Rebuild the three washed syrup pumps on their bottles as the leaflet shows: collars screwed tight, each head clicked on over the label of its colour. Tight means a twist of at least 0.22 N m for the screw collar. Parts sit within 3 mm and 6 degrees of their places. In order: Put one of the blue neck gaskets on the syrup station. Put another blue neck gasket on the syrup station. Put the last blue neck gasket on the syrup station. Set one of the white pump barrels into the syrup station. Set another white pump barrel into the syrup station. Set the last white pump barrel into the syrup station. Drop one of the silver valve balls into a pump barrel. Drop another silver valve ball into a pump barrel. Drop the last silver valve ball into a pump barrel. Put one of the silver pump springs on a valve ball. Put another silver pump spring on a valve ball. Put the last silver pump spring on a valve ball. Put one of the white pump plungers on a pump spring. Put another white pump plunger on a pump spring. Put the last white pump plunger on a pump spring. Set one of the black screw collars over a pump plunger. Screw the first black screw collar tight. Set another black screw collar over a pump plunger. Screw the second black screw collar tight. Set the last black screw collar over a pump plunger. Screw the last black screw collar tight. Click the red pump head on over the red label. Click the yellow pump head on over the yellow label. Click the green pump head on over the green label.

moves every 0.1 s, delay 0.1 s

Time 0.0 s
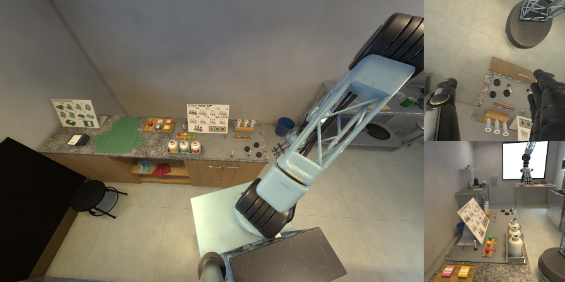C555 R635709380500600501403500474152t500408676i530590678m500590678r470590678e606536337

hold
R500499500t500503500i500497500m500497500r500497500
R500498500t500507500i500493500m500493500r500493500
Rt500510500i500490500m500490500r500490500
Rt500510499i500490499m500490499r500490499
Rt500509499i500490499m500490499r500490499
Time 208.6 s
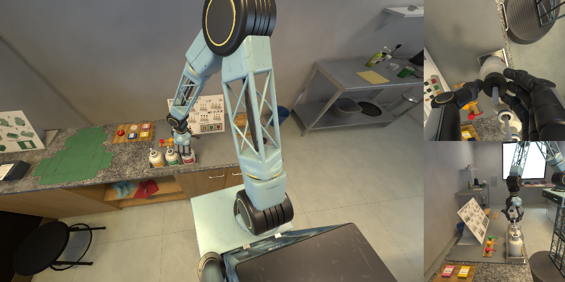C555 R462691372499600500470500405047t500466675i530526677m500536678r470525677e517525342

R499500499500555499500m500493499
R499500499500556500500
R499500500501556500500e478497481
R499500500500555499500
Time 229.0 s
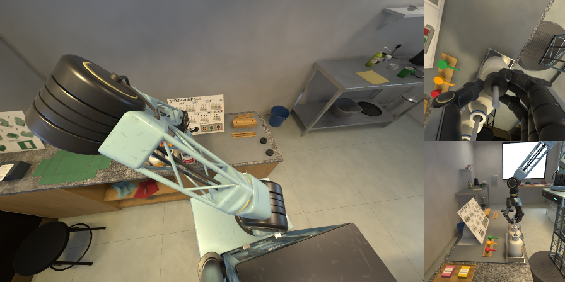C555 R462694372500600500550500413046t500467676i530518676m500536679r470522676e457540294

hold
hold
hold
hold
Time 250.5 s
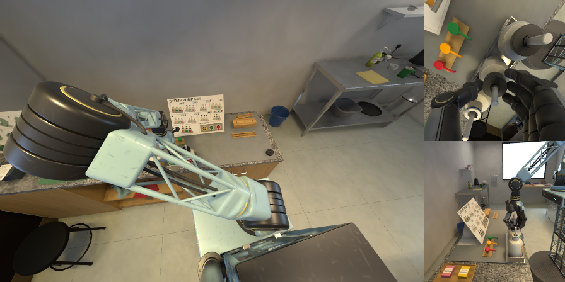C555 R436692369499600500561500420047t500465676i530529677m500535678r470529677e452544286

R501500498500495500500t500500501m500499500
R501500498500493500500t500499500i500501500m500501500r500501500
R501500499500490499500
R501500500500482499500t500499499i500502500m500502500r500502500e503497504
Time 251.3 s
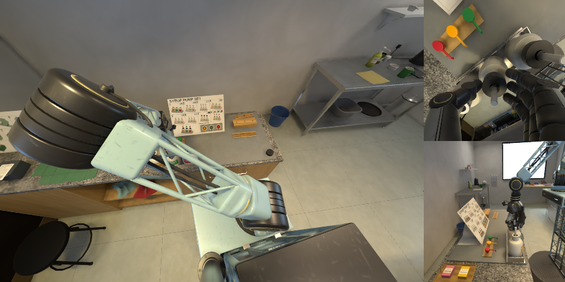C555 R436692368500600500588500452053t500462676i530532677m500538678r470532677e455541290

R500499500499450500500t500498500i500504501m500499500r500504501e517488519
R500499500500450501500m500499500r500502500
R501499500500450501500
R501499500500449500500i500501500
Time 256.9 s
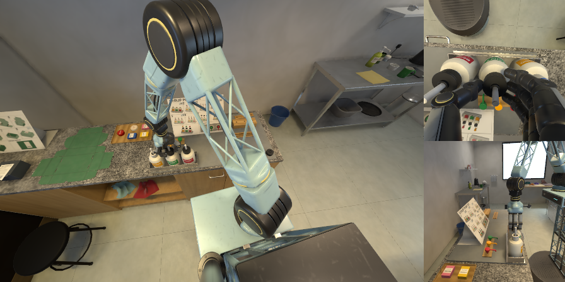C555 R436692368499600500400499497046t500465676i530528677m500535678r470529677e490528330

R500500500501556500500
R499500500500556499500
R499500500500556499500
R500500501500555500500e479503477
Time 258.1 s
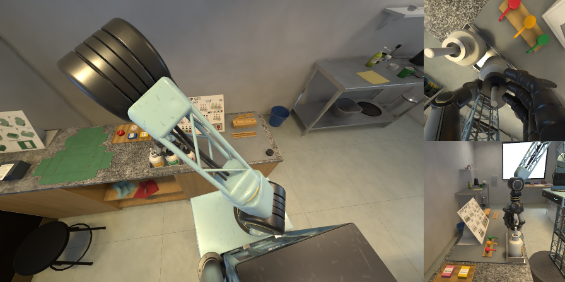C555 R436693368499600500573501568046t500465676i530528677m500535678r470529677e468533304

R501500500500552499500
R501500500500550500500
R501500500501550500500
R502501500500550500500e480515477
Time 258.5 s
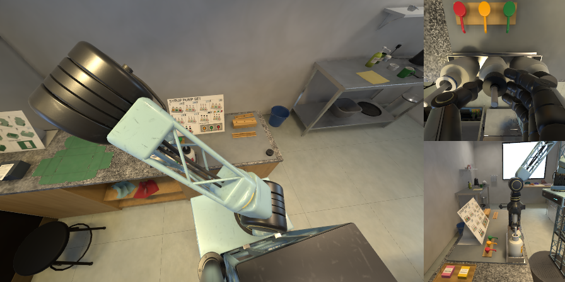C555 R436693368499600500600501499046t500465676i530528677m500535678r470529677e460537296

R501501499500550500500
R501500499500549499500
R501500499500538499500
R501500499500518500500
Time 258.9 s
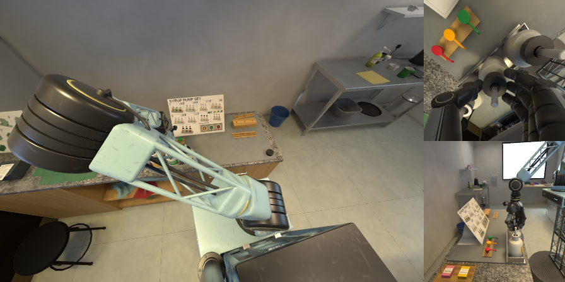C555 R436693368499600500573500432046t500465676i530528677m500535678r470529677e452544287

R501500499500504500500
hold
hold
R501500499500497500500t500504499m500496499
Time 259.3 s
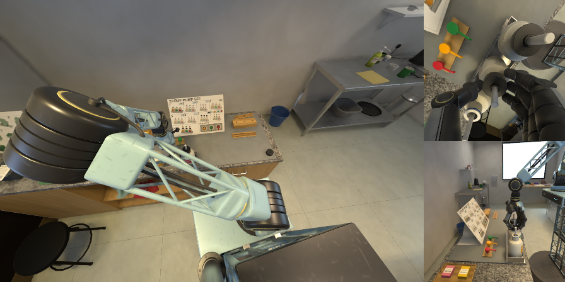C555 R436693368500600500561500421046t500465676i530528677m500535678r470529677e450545285

R501500499500495500500t500499500m500499500
R501500499500493500500i500501500m500501500r500501500
R501500499500490500500
R500500499500482500500t500499500i500502500m500502500r500502500
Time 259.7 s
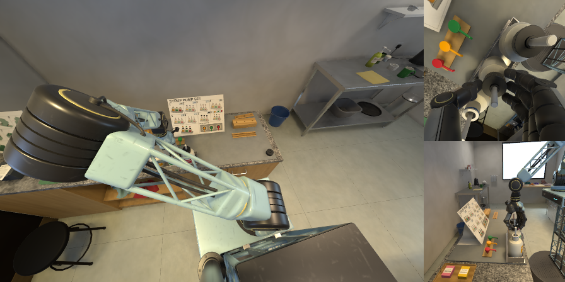C555 R436693368500600500565500424049t500463676i530528677m500535678r470529677e451545286

R501500500500474500500i500502500r500502500
R501500500500464500500t500495500i500506500m500505500r500506500
R501500500500456500500t500495500i500509501r500508501
R501500500500452500500m500502500
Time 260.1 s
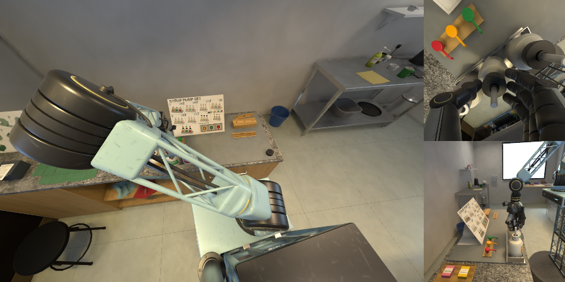C555 R436693368500600500588500452053t500462676i530530677m500538678r470531677e455541290

R500499500499450500500t500498500e516488519
R500499500499449500500i500503500m500499500r500502500
R500500500500448500500t500501500
R501500500500448501500r500501500
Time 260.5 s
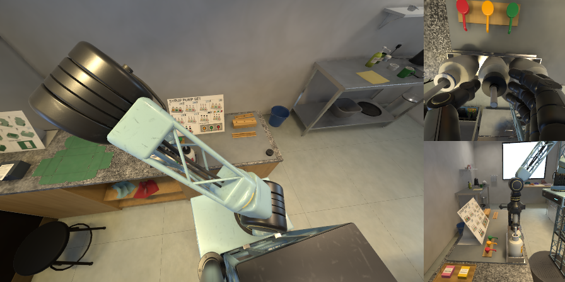C555 R436693368500600500597500523058t500458676i530538678m500540678r470538678e462536298

R500499500499448501500
R500499500499448500500
R500500500500447500500
R500500500500447500500
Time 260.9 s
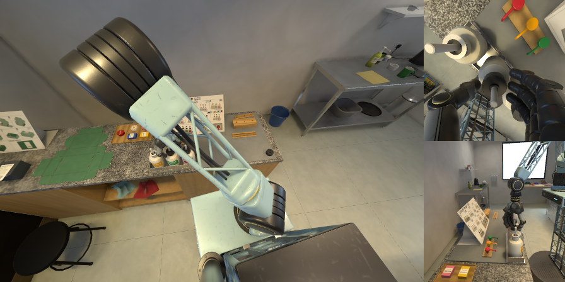C555 R436693368500600500554500584057t500459676i530539678m500539678r470538678e469532307

R501499500500446500500e517495518
R501499501499446501500
R501500500499445500500
R501500500500445500500
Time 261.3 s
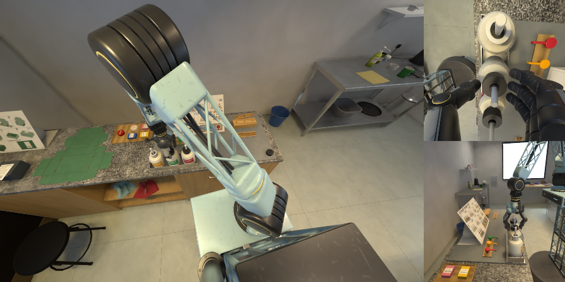C555 R436693368500600500477500597057t500459676i530539678m500539678r470539678e477530315

R500500500500445500500
R500499500499445500500
R500499501499445500500e516499519
R500500500499445501500
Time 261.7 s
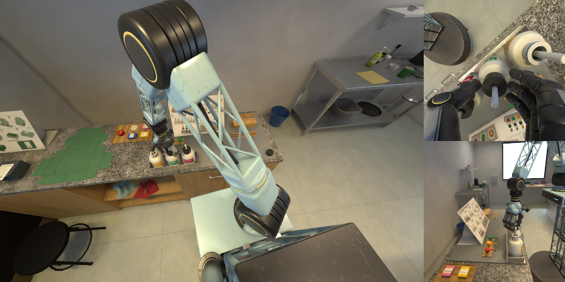C555 R436693368500600500413500550057t500459676i530539678m500539678r470539678e484529324

R500500499499445501500
R501500500500445500500
R501500501500445500500
R500500500500445500500
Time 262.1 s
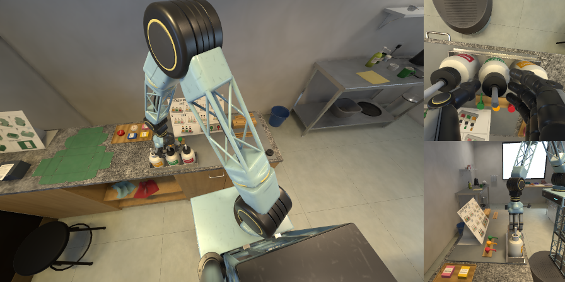C555 R436693368500600500404500471057t500459676i530539678m500539678r470539678e491529332

R500500500500445500500
R500500500499446500500
R500500500499447500500e517506520
R500500501500447501500
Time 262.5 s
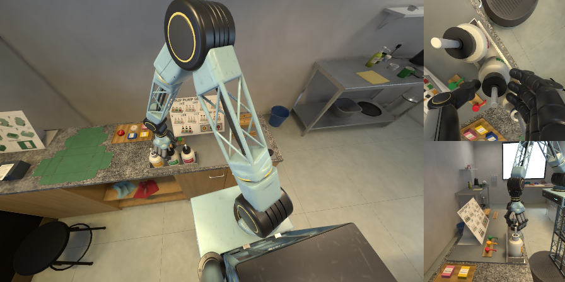C555 R436693368500600500456500410057t500459676i530539678m500539678r470539678e499531341

R500500500500447501500
R501500500500448500500
R500500500500448500500
R500500500499448500500
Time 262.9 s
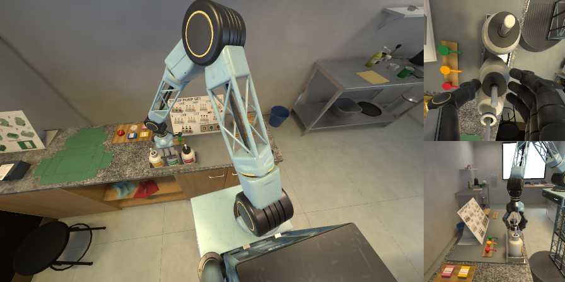C555 R436693368500600500531500405057t500459676i530539678m500539678r470539678e506534349

R500500499499448500500
R501500500500450500500
R500500500500465500500
R500500500500485501500
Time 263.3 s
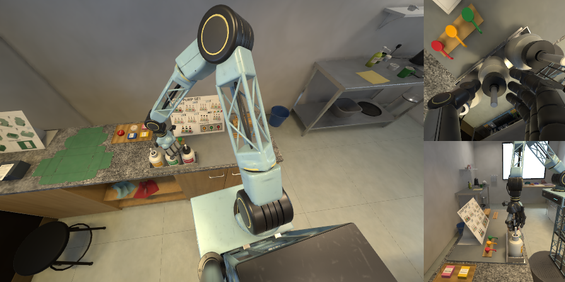C555 R436693368500600500588500453057t500459676i530539678m500539678r470539678e514539358

hold
R500500499500500500500
hold
R500500500t500501500m500499500r500499500
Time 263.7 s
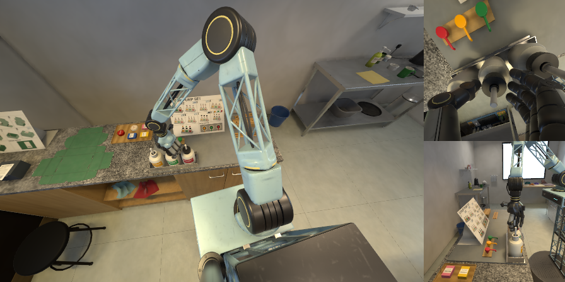C555 R436693368499600500594501466057t500459676i530539678m500539678r470539678e516540360

R500500500500502500500t500505500i500496500m500496500r500496500
R500500500500504500500t500508500i500492500m500492500r500492500
R500500500500506500500t500511500i500489500m500490500r500490500
R500500500500508500500t500504500i500498500m500498500r500499500
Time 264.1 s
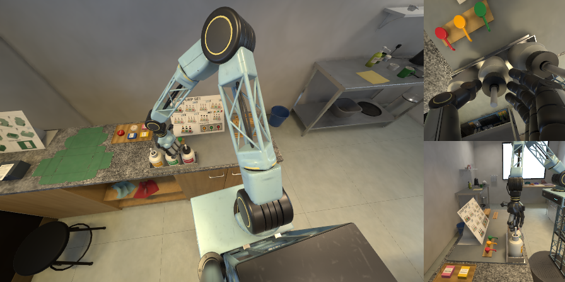C555 R436693368500600500593500463051t500462676i530536678m500536678r470535678e515539360

R501500500500515500500t500506498i500500499m500497499r500500499e494494492
R501500500500523500500t500512496i500499499m500494498r500498499
R501500500500533500500t500516494i500495498m500491497r500494498
R501499500500543500500t500515495
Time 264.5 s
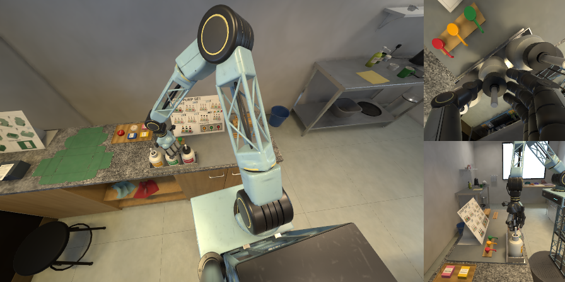C555 R436693368500600500583500444047t500465676i530532677m500535678r470531678e513538357

R501499499500550500500t500516496i500494499m500488498r500494499
R502499499500553500500
R501499498500553500500
R501499498500553500500i500499500
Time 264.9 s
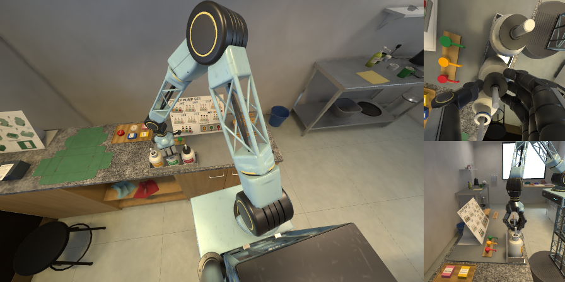C555 R436693369499600499529500404046t500467675i530526676m500536678r470525676e507534350

R500499498501554499500
R500499498501555499500e478492474
R500499497500555500500m500487497
R500499498500556500500
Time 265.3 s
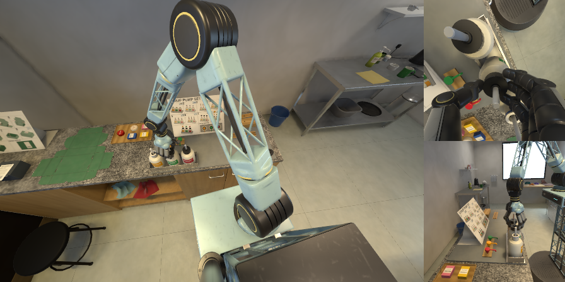C555 R436693369500600500453500412046t500467676i530525676m500536678r470524676e499531341

R499499498501556500500
R498499498501556499500
R498499498500556499500t500516495i500498500m500485497r500498500
R498499499500556500500
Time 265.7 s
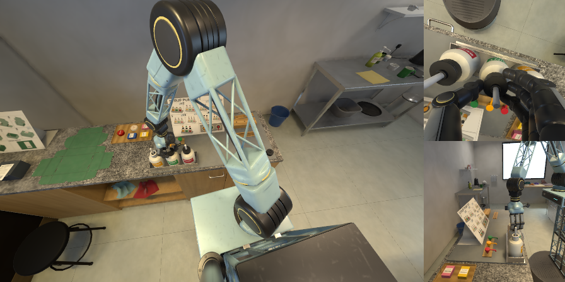C555 R437693368499600500403499474045t500467676i530525676m500536678r470524676e492529333

R498499499501556500500e479499476
R498499500501555499500
R498499501500556499500
R499499501500556500500
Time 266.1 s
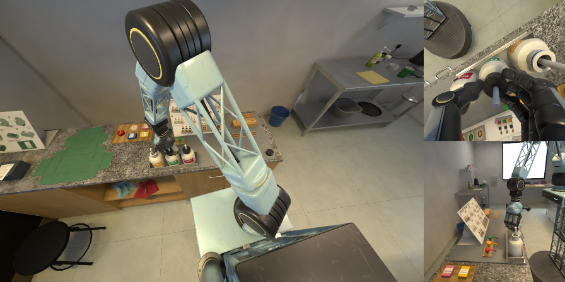C555 R437694368499600500415500552045t500467676i530523676m500536678r470522676e484529324

R499499501500556500500
R499499502500556499500
R500499502500556499500
R500499502500556499500e479506475
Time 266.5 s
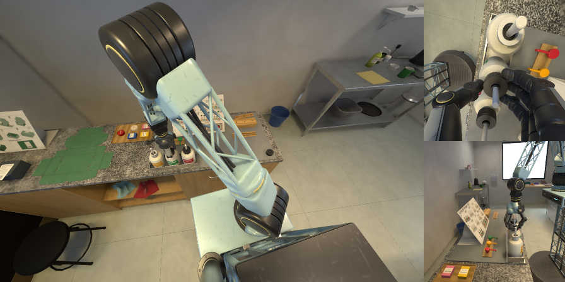C555 R436694368499600499480500598045t500467676i530523676m500536678r470522676e477530316

R501499502500556500500
R501499502500555500500
R502499502500554499500
R502499502500553499500
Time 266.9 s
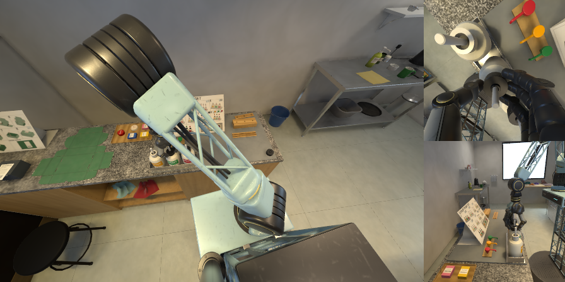C555 R436694368499600500557501582045t500467676i530523676m500536678r470522676e469532307

R502499501500553500500
R503499501500552500500
R503499501500552500500
R502499500500551500500e481513478
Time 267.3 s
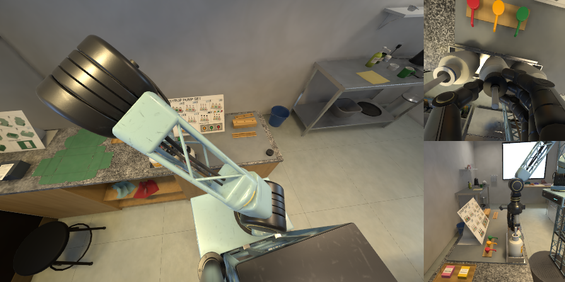C555 R436694368499600500598501519045t500467676i530523676m500535678r470522676e462536298

R502499500500551500500
R502499502500551500500
R504499502500551500500
R503499500500542499500
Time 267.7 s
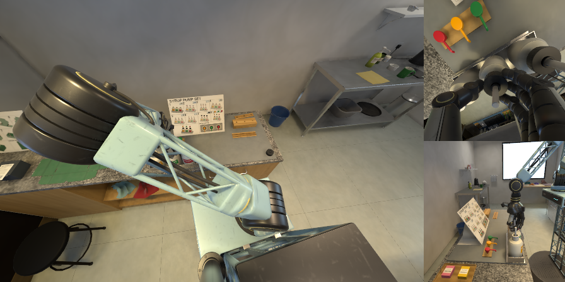C555 R436694368499600500586500449045t500467676i530523676m500536678r470522676e454542290

R503499500501523499500
R503500499500508500500
hold
hold
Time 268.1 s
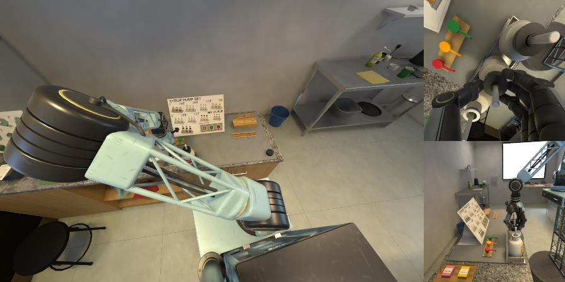C555 R436694368499600500562500422045t500467676i530523676m500536679r470522676e451545286

Rt500509498m500491498
Rt500501500m500499500
Rt500499500i500501500m500501500r500501500
hold
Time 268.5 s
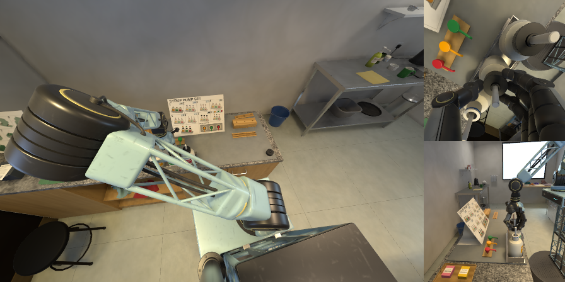C555 R436694368499600500562500422047t500466676i530523676m500536679r470522676e451545286

R502500500t500500499i500502500m500501500r500502500
Ri500502500m500502500r500502500
Rt500497500i500505500m500505500r500505500
R502500500t500492500i500513501m500507500r500513501
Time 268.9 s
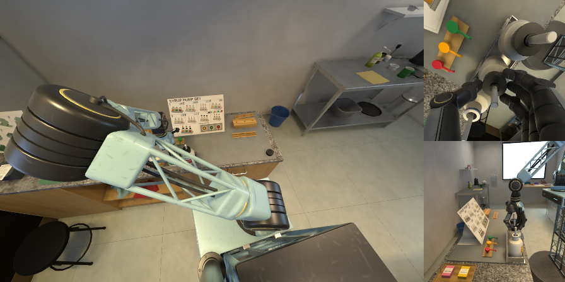C555 R436694368499600500561500421051t500463676i530525676m500537679r470524676e451545286

Rt500488500i500516502m500508500r500517502
Rt500491500m500505500
Rt500497500i500508501m500502499r500509501
Rm500499499
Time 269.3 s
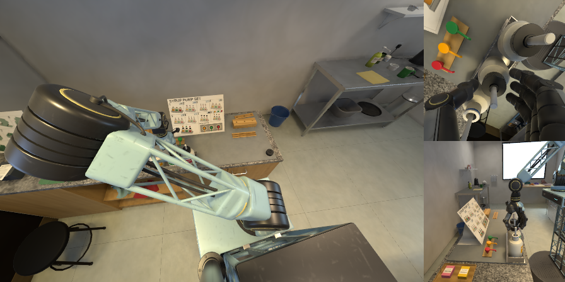C555 R436694368499600500561500421068t500454676i530540678m500545679r470540678e451545286

Rm500498500
Rm500498500
R500497500t500501500
R500492500
R500484500
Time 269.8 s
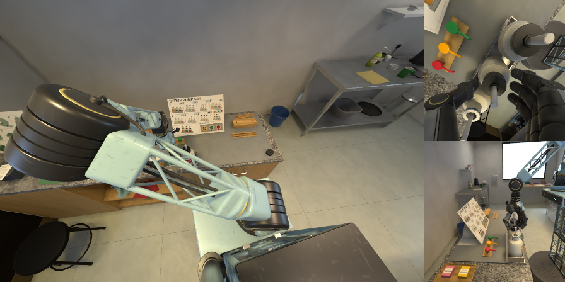C555 R436693368499600500561500421065t500455676i530542678m500543678r470542678e451545286

R501474500
R507464501500499500500e515482487
R518457502500496500500
R531458503500492499500
